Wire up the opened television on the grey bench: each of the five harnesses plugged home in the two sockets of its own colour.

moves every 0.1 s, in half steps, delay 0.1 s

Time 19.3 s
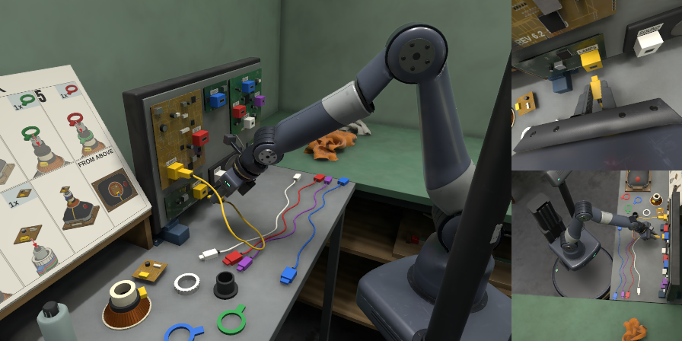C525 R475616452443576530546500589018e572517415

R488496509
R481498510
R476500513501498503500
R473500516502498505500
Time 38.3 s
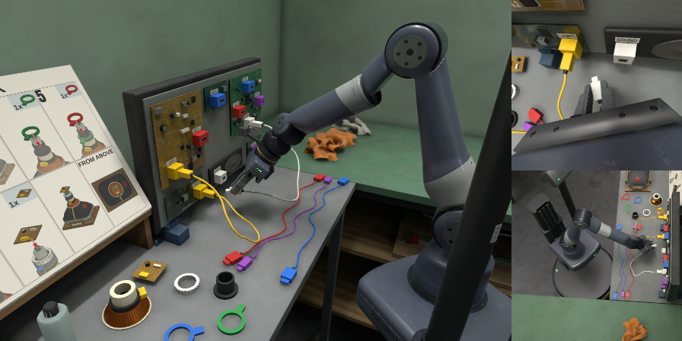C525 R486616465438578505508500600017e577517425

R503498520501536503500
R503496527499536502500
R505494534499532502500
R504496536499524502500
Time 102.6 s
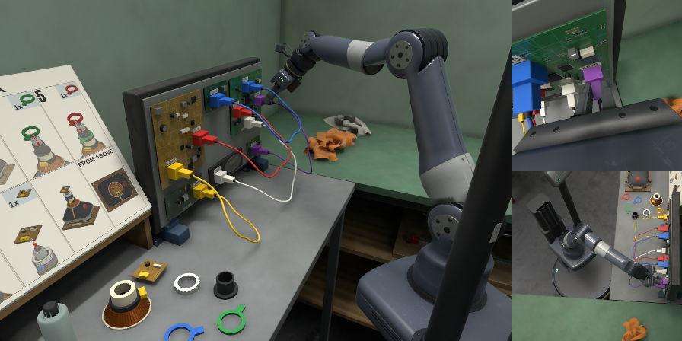C525 R509572535443577529545499589017e586522444

hold
R503498499
R512484496
R526460488
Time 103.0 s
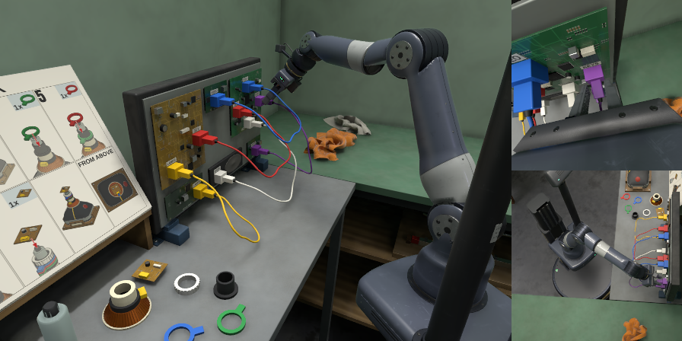C525 R510572535443577529544499590029e586522444

R537440481
R539434480
R539428480
R542418479
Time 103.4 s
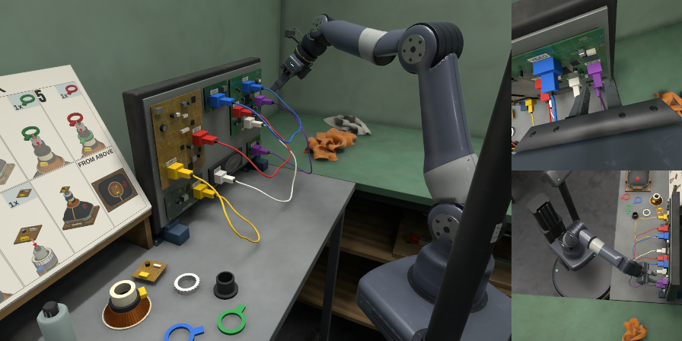C525 R517560531443577529544499590029e590518440

R542416479
R535432481
R524456487
R511478493
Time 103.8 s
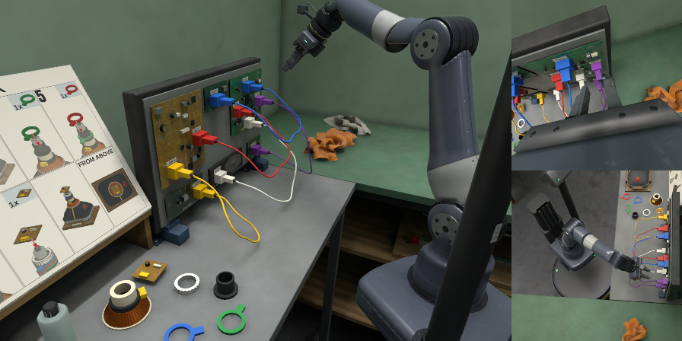C525 R524545528443577529544499590029e594516436

hold
hold
hold
R503500499
hold
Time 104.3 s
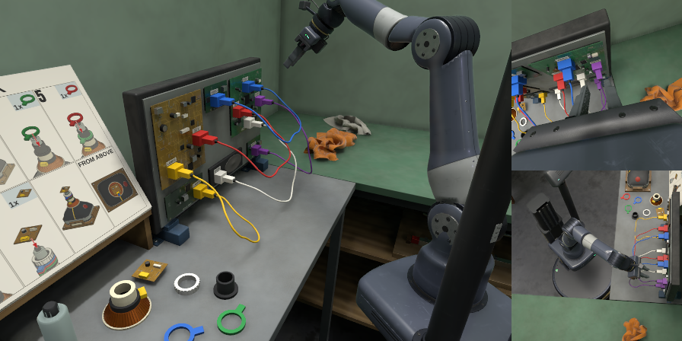C525 R525542527443577529544499590029e595515435

hold
hold
hold
hold
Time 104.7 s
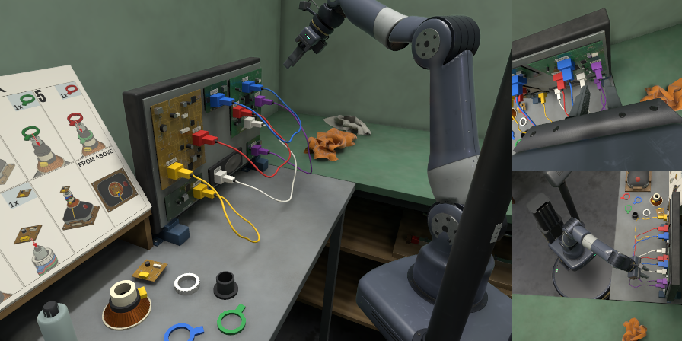C525 R525543527443577529544499590029e595515435

hold
hold
hold
hold
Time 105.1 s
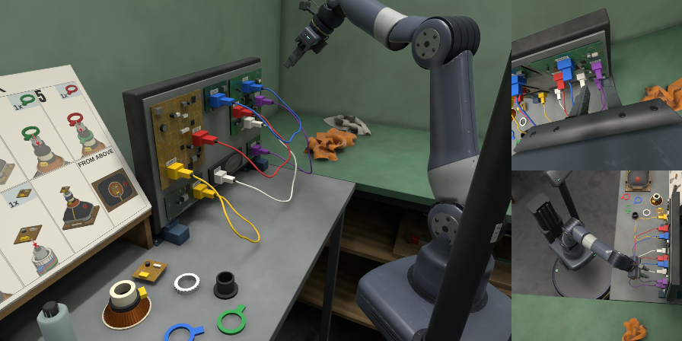C525 R525543527443577529544499590029e595515435

done
